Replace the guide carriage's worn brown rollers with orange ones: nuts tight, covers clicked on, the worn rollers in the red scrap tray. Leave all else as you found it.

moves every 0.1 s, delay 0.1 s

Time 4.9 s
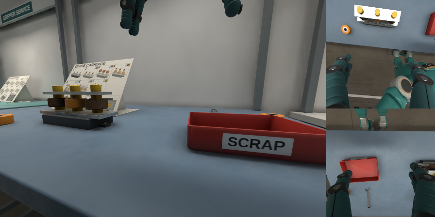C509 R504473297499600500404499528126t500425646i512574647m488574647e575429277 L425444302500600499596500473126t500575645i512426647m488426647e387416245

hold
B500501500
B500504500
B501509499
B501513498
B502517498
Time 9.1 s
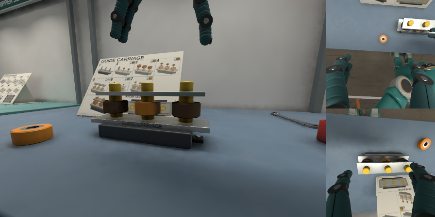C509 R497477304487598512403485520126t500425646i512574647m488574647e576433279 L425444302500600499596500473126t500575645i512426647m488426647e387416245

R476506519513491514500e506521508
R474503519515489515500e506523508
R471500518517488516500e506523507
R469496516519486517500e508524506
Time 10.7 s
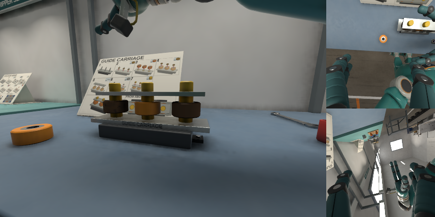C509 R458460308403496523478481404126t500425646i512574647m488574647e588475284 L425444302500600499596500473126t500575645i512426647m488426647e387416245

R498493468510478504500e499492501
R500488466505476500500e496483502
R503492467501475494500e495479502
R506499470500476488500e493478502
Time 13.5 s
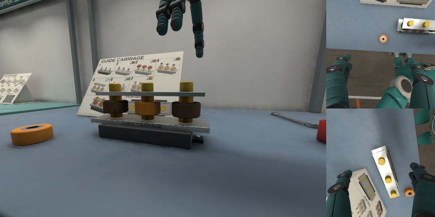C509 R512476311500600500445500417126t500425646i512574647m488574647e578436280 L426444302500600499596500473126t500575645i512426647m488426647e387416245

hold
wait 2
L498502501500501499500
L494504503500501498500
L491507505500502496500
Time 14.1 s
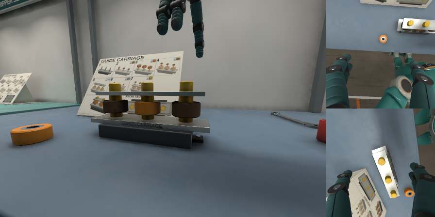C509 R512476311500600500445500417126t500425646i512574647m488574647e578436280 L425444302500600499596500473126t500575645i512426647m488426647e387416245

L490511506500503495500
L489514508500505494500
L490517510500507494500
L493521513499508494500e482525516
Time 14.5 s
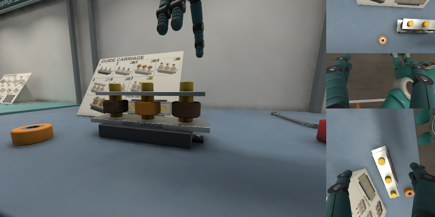C509 R512476311500600500445500417126t500425646i512574647m488574647e578436280 L422447304507600499595493469126t500575645i512426647m488426647e381423248

L497523515499510493500e483529522
L502525517499512493500e485530526
L508526518500514495500e489529530
L515526518500516496500e494528534
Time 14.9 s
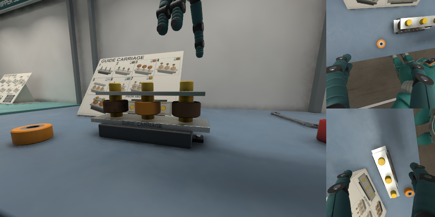C509 R512476311500600500445500417126t500425646i512574647m488574647e578436280 L420458311518598496587482454126t500575645i512426647m488426647e373435257

L522525519501518497500e500525537
L528523518501519498500e506521539
L532519516502520500500e512516538
L535516513503521501500e515511538
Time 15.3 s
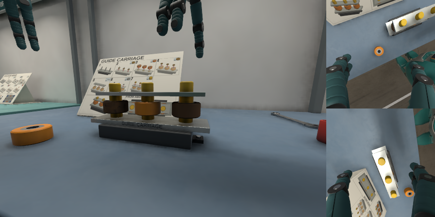C509 R512476311500600500445500417126t500425646i512574647m488574647e578436280 L429469318521597491571478433126t500575645i512426647m488426647e373446273

L538512511504521503500e519505536
L537510509504520504500e522501534
L536506506505519504500e523496529
L533504503506517505500e523493524
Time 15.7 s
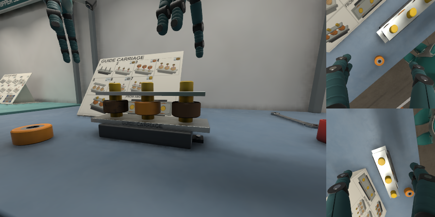C509 R512476311500600500445500417126t500425646i512574647m488574647e578436280 L445475323514599490547485413126t500575645i512426647m488426647e382448289

L529502502506515505500e522492520
L525501501505513505500e520491516
L520501500504511505500e517491512
L515500500504508504500e514493509
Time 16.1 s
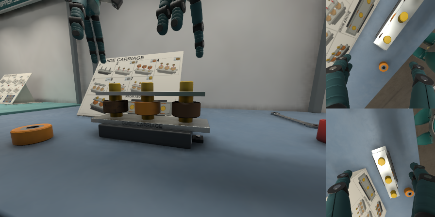C509 R512476311500600500445500417126t500425646i512574647m488574647e578436280 L457476325506600495528494404126t500575645i512426647m488426647e391445299

L511499500503506502500e508495505
L506500500
hold
L500500500500500500500
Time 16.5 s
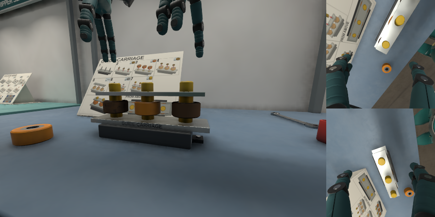C509 R512476311500600500445500417126t500425646i512574647m488574647e578436280 L463476325500600500516500401126t500575645i512426647m488426647e396443301

hold
hold
R500506500t500505500i500495500m500495500 L502504499500493500500t500495500i500505500m500505500
R500512500499500500500t500512500i500488500m500488500 L505508498501484500500t500488500i500512500m500512500
R500519500498500501500 L510513498501475501500t500488500i500512500m500512500
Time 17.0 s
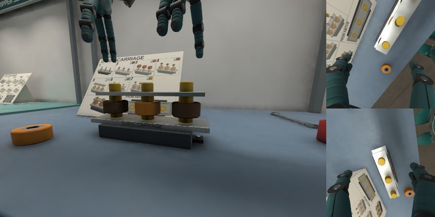C509 R512477311500600500445500417126t500425646i512574647m488574647e578437280 L463476325500600500518500402126t500575645i512426647m488426647e396443302

R500522500498500501500t500510499i500489499m500489499 L513516497501469501500t500490500i500511500m500511500
R501519500t500507500i500489500m500489500 L513517496501466500500t500493500i500511500m500511500
R500513500499500501500t500506500i500489500m500489500 L512517496501466500500t500494500i500511500m500511500e507498504
R500508499t500506500i500488500m500488500 L510513497501473501500t500494500i500511500m500511500e507497504
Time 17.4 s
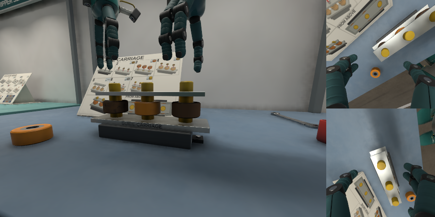C509 R512486311499600498445497417102t500439645i512558647m488558647e579441282 L468483323499600502560502420102t500561646i512442647m488442647e398443304

Rt500506500i500489500m500489500 L507508498501482501500t500494500i500511500m500511500e505498503
Rt500507500i500489500m500489500 L503504499500491500500t500493500i500511500m500511500
Rt500508500i500495500m500495500 L501501500t500492500i500504500m500504500
Rt500509500i500495500m500495500 Lt500492500i500505500m500505500
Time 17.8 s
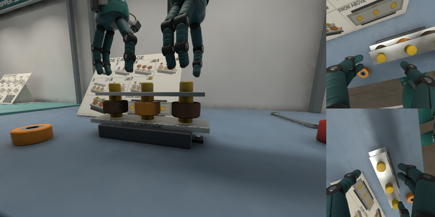C509 R512488310498600497445496417084t500445646i512546647m488546647e580443282 L471488322497600502580504441084t500555646i512453647m488453647e401442305

Rt500509500 Lt500491500
Rt500499500 Lt500502500i500501500m500501500
Rt500508499i500490499m500490499 Lt500495499i500507499m500507499
Rt500503500i500499500m500499500 Lt500500499i500501500m500501500
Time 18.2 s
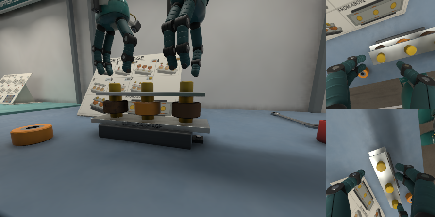C509 R512488310498600497445496417068t500455646i512541647m488541647e580443282 L471488322497600502581504441069t500545646i512459647m488459647e401442305

Rt500508499i500495499m500495499 Lt500496500
R500502500t500501500i500499500m500499500 L500503500t500495500i500504500m500504500
R500509499t500505500i500495500m500495500 L499509499
R499516499t500505500i500495500 L499515498t500495500
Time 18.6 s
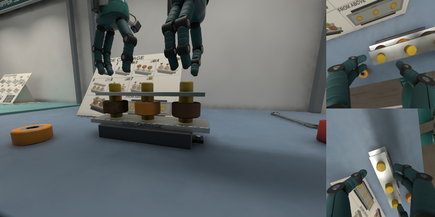C509 R512488310498600497445496417059t500460645i512536646m488536646e580443282 L471488322497600502581503441066t500544645i512461647m488461647e401443305

R499517499m500496500 L499516499t500495500i500505500m500505500
R500514499t500505500i500496500m500495500 L500514500t500495500i500505500m500505500
R500510500t500505500i500496500 L500512500t500495500i500505500m500505500
R500507500t500505500i500496500m500496500 L500510500t500495500i500505500m500505500
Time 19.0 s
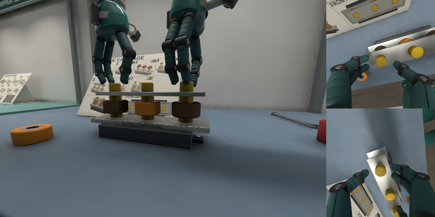C509 R512495310498600497445497417049t500465645i512531646m488531646e581446283 L471494322497600502581504441053t500537646i512467647m488467647e400445305

Rt500505500i500496500m500496500 L500508500t500495500i500505500m500505500
Rt500505500i500496500m500496500 L500505500t500495500i500505500m500505500
Rt500505500i500496500m500496500 L500502500t500495500i500505500m500505500
Rt500505500i500496500m500496500 Lt500495500i500505500m500505500
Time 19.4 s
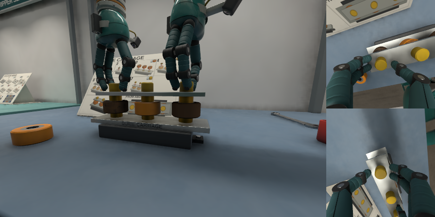C509 R512496310498600497445496417040t500470645i512527646m488527646e581447283 L471498322497600502581503441043t500532646i512472647m488472647e399446306

Rt500505500i500496500m500496500 Lt500495500i500505500m500505500
Rt500505500i500496500m500496500 Lt500495500i500505500m500505500
Rt500505500i500496500m500496500 Lt500495500i500505500m500505500
Rt500505500i500496500m500496500 Lt500495500i500505500m500505500
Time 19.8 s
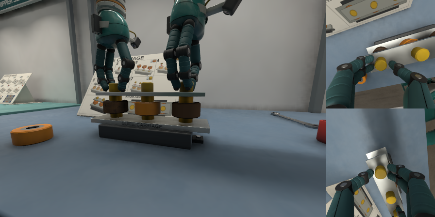C509 R512496310498600497445496417030t500476645i512523646m488523646e581447283 L471498322497600502581503441032t500527646i512477647m488477647e399446306

Rt500505500i500496500m500496500 Lt500495500i500505500m500505500
Rt500499500i500496500m500496500 Lt500495500i500505500m500505500
R500500500i500496501m500496501 Lt500495500i500505500m500505500
Ri500496500m500501500 Lt500500499i500505500m500505500
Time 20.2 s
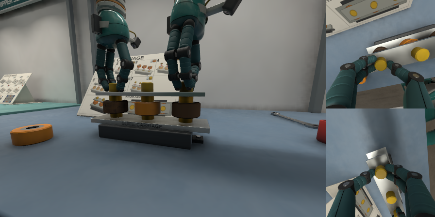C509 R512496310498600497445497417021t500480646i512518646m488519646e581447283 L471498322497600502581503441020t500521646i512484647m488483647e399446306

Ri500496500 Lt500494498i500504499m500504499
Ri500498500 Lt500485494i500510496m500511496
Rt500509497i500494498m500492498 Lt500475489i500516492m500517492
Rt500513495i500490496m500488496 Lt500474487i500518491m500518491
Rt500512496i500491496m500489497 L500500500t500474488i500518492m500519491
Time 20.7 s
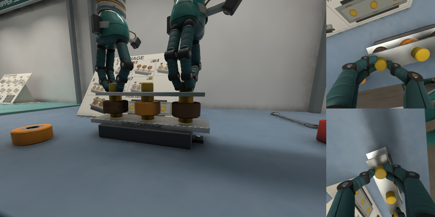C509 R512496310498600497445496417019t500480645i512515647m488518646e581447283 L471498322497600502581503441015t500519645i512487646m488486646e399446306

Rt500512496i500490496m500489497 Lt500475488
Rt500514495i500489496m500487496
Rt500516494i500488495m500486495
hold
Rm500486495
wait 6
R500498500 L500499500
R500497500 L500498500
R501495500t500517493i500488495m500485494 L500495500
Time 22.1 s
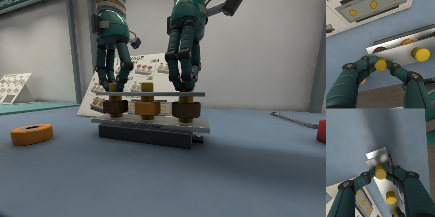C509 R512496310498600497445496417016t500481645i512513646m488516646e581447283 L471498322497600502581503441015t500518645i512487646m488486646e399446306

R500494500t500515494i500489496m500486495 L500492500
R500493500 L500493500
R500493500 L500493500
R500491500 L500491500
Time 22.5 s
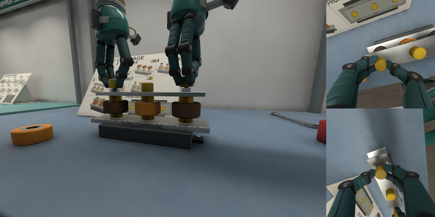C509 R512494310498600497445497417016t500482645i512513646m488516646e581446283 L471496322497600502581503441014t500518645i512487646m488486646e400446306

R500490500 L500491500
R500493500 L500494500
hold
hold
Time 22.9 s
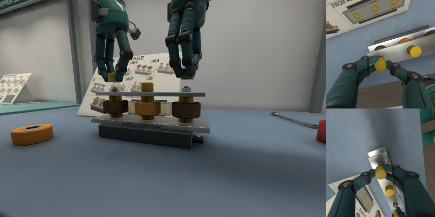C509 R512490310498600497445496417016t500482645i512513646m488516646e581444282 L471492322497600502581503441014t500518645i512487646m488486646e400445305

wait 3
R500501500
hold
R500501500
hold
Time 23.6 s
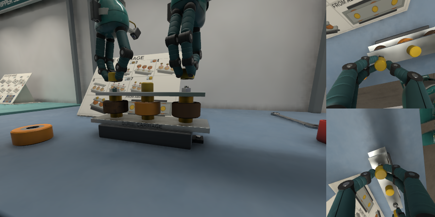C509 R512490310498600497445496417016t500482645i512513646m488516646e581444282 L471492322497600502581503441014t500518645i512487646m488486646e400445305

hold
R509498497t500514495i500490497 L495494502t500478491i500516493m500517493
R519498494500500501500t500511496i500493498m500488496 L489490505501500500500t500481493i500514494m500514494
R532502491t500509496i500494498m500490496 L478495509t500484494i500512495m500512495
R542510489499500501500t500508497i500495498m500491497 L467504514t500486495i500510496m500511496
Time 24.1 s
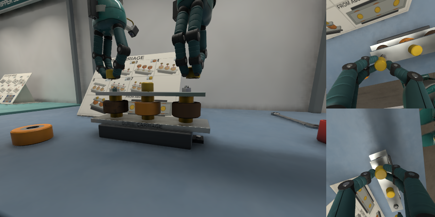C509 R515490309498600497445497417016t500481645i512513646m488516646e585444281 L469491322497600502581503441015t500518645i512487646m488486646e399444304

R545519488499500501500t500507497m500492497 L462513517t500487495i500509496m500510496e475505480
R542527488t500507498i500496499 L462520517t500488496i500508497m500509497
R534536491499500501500t500506498i500497499m500493498 L466526515501500501500
R525544493499500501500 L470534513t500489496
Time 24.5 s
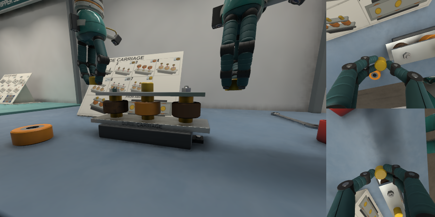C509 R534498304496600497445495417017t500481645i512514646m488516646e603450273 L453495330497600503581504441016t500519645i512486646m488486646e388447296

R515544496 L478540510i500508497
R507540498500500501500t500506498 L485542507501500500500t500490497m500508497
R502530499i500497499 L492539504i500507498
R501520500 L496533502
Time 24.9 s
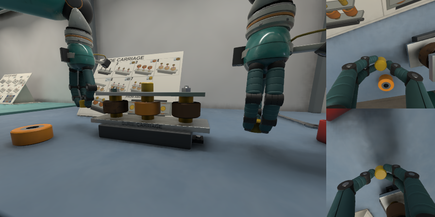C509 R542516302495600496445494417018t500480645i512514646m488516646e611460269 L443511334497600503581505441016t500519645i512486646m488486647e382451291

R500509500e500500500 L499524500
R500502500t500505498e499496500 L500516500
Re500500500 L500508500
hold
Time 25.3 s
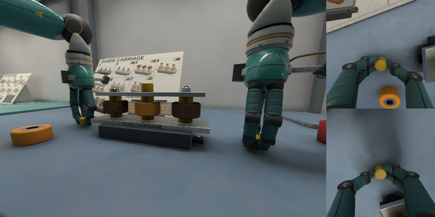C509 R542522302494600496445494417018t500480645i512514646m488516646e611462269 L442523334497600504581505441016t500519646i512486646m488486647e382454292

hold
hold
R500501500t500503500i500499500m500497499 L500501500t500495499i500504499m500504499
Rt500500501i500499500m500499500 Lt500499500i500501500m500501500
R500501500t500498500i500502500m500502500 Lt500502500i500499500m500499500
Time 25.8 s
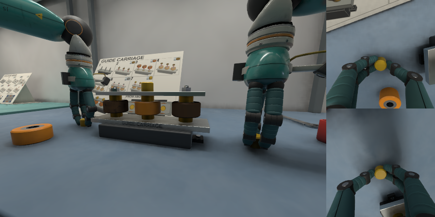C509 R542521302494600496445494417018t500480645i512514646m488516646e611462269 L442523335497600504581505441016t500519646i512486647m488485647e382454292

R500499501t500498499i500503500m500503500 Lt500503500i500497500m500498500
R500490501t500496499i500505500m500504500 L500498500t500505500i500496499m500497499
R501478500500501500500t500495500i500509500m500507500 L500493500t500509500i500490499m500491499
R509469497501505499500i500508500 L500487500t500515500i500484499m500484499
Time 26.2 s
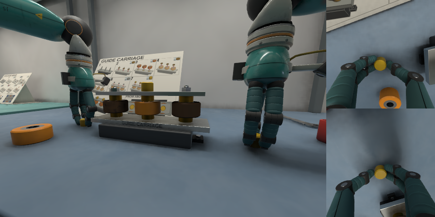C509 R542520302494600496445494417023t500477645i512517647m488519647e611461269 L442523334497600504581505441021t500521645i512483647m488483647e382454292

R519465494501509497500t500499501 L501481500t500510500i500487500m500486500
R527463491501509497500 L503469498m500491500
R530462490501507498500 L507457497t500501500e504488500
R531463490501507498500 L515452494
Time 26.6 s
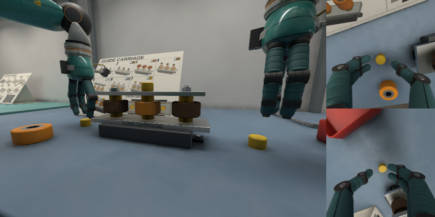C509 R549505300497600498436497423033t500474646i512524647m488525647e615453262 L443514334497600504581505441047t500533646i512469646m488469646e382452291

R529467491501506498500e512482475 L524455491
R522475493500505498500 L532463488499500500500
R515483495500504498500 L540471485
R508491498 L545479483
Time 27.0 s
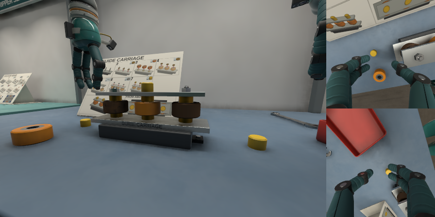C509 R561492296499600500430500429033t500474646i512524647m488525647e621446252 L450496332497600504581505441048t500533646i512468646m488468646e388447296

L548483482499500500500
L548487482e538488522
L548490482e539487519
L547497482e540491518
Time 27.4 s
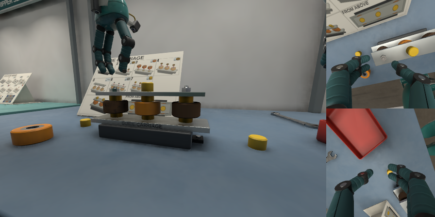C509 R564488295500600500428500430033t500474646i512524647m488525647e621446250 L473487323497600503581505441048t500533646i512468646m488468646e403442306

L543505484499500499500e537495515
L528513490
L513517495
L504512498
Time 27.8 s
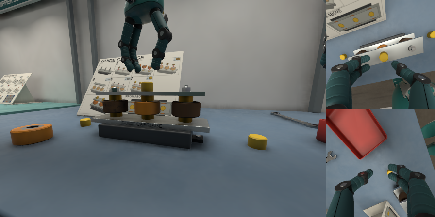C509 R564488295500600500428500430033t500474646i512524647m488525647e621446250 L490488316497600502581504441048t500533646i512468646m488468646e418440313

hold
hold
hold
L500506500t500495500i500505500m500505500
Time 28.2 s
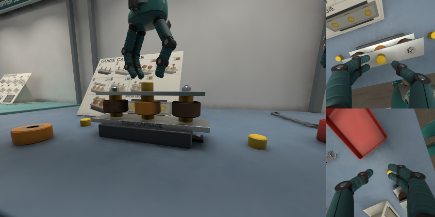C509 R564488295500600500428501430033t500474646i512524647m488525647e621446250 L491491316497600502581504441048t500533646i512468646m488468646e419441313

L500512500
L500513500t500495500
L500511500t500495500i500505500m500504500
L500508500t500495500i500504500m500504500
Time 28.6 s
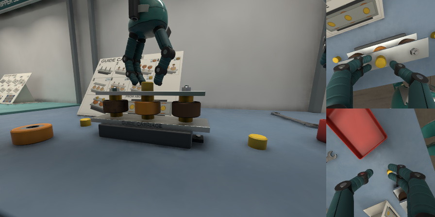C509 R564488295500600500428500430033t500474646i512524647m488525647e621446250 L491495316497600502581504441039t500529646i512473646m488472646e418443314

L500506500t500495500i500504500m500504500
Lt500495500i500504500m500504500
Lt500495500i500504500m500504500
Lt500495500i500504500m500504500
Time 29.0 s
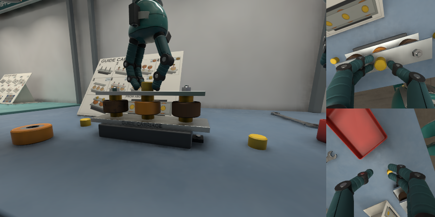C509 R564488295500600500428500430033t500474646i512524647m488525647e621446250 L491497316497600502581504441029t500523646i512477646m488477646e418444314

Lt500495500i500504500m500504500
Lt500499500i500504500m500504500
Li500504500m500504500
Li500504500m500504500
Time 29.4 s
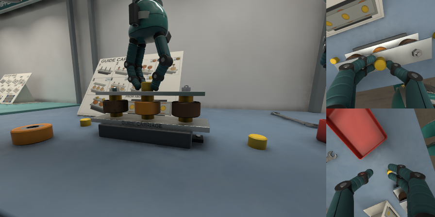C509 R564488295500600500428500430033t500474646i512524647m488525647e621446250 L491497316497600502581504441021t500520646i512482646m488481646e418444314

Li500504500m500504500
Li500504500m500504500
Lt500498499i500501500m500501500
Lt500488496i500506498m500507498
Lt500479491i500513494m500513494
Lt500473487i500519491m500519491
Lt500475488i500518492
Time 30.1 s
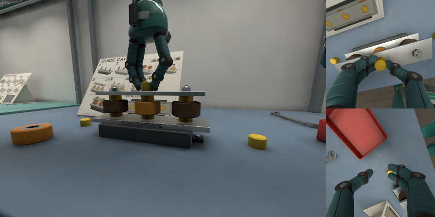C509 R564488295500600500428500430033t500474646i512524647m488525647e621446250 L491497316497600502581504441017t500519645i512485646m488484646e418444314

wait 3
L500497501
L500495501
L500492500
L500493500
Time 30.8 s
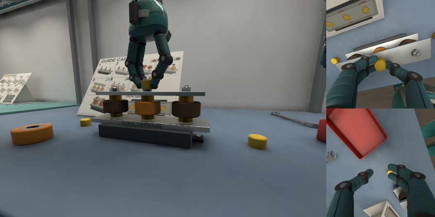C509 R564488295500600500428501430033t500474646i512524647m488525647e621446250 L491496316497600502581504441015t500518645i512486646m488485646e418443314

L500492500
L500491499
L500491499
L500494500
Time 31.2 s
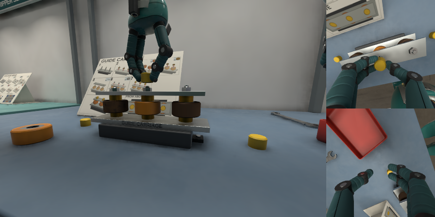C509 R564488295500600500428500430033t500474646i512524647m488525647e621446250 L491493316497600502581503441015t500518645i512486646m488485646e418442314

hold
hold
hold
L497492501t500480491i500514494m500515494
L491484503t500483493i500512495m500513495
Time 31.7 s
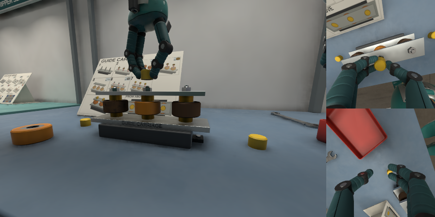C509 R564488295500600500428500430033t500474646i512524647m488525647e621446250 L491491316497600502581504441015t500518645i512486646m488485646e419442314

L476486507t500485494i500510496m500511496
L462493511t500487495i500509497m500510497e466500485
L455502513t500488496i500509497m500509497e460504481
L453510513t500489496i500508497e460510480
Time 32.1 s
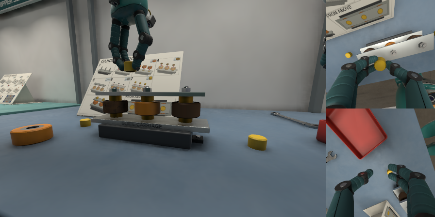C509 R564489295500600500428500430033t500474646i512524647m488525647e621446250 L482487319497600502581503441015t500518645i512486646m488484646e410441310

L453515514m500509497e461512478
L454515514t500490496e465509476
L454516514t500490497i500507498e467508474
L453516514m500508497
